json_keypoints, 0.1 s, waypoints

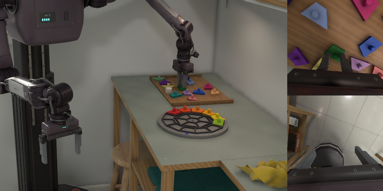R 480 -168 811, 0 0 -100, 0 -100 0, 110. L 142 683 813, -1 0 -100, 100 -6 0, 28. Base. Camera 1632 -748 1465, -74 59 -33, 61 79 3
{"right": {"points": [480.5, -167.3, 930.6, 480.3, -102.6, 810.5, 480.3, -232.6, 810.8]}, "left": {"points": [142.2, 683.8, 933.5, 165.7, 681.8, 813.4, 117.4, 684.9, 813.6]}, "base": [0.0, 0.0, 0.000]}

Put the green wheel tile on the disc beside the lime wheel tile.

{"right": {"points": [480.5, -167.0, 931.0, 480.4, -102.2, 810.9, 480.4, -232.2, 811.1]}, "left": {"points": [141.7, 684.0, 934.0, 151.6, 683.3, 814.0, 131.2, 684.7, 814.1]}, "base": [-0.3, 0.4, -0.001]}
